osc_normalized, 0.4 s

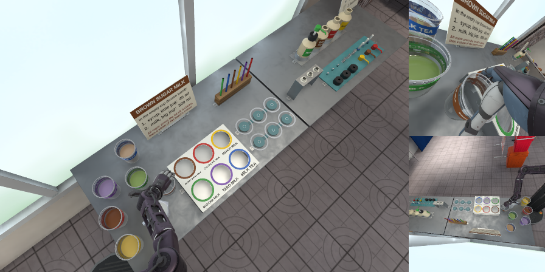R 506 -412 136, 0 0 -100, 86 -51 0, 81, tips 7 -25 95, 18 97 99, 3 100 103, -12 99 98, -24 95 80. Base. Camera 283 -544 1186, 37 -8 -93, -18 -98 2

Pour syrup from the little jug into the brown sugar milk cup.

[-0.002, -0.002, 0.163, 0.000, 0.000, 0.000, -1.00, 0.000, 0.000, 0.000, 0.000, 0.000, 0.000, 0.000, 0.000, 0.000, 0.000, 0.000, 0.000, 0.000, 0.000, 0.000, 0.000, 0.000, 0.000]
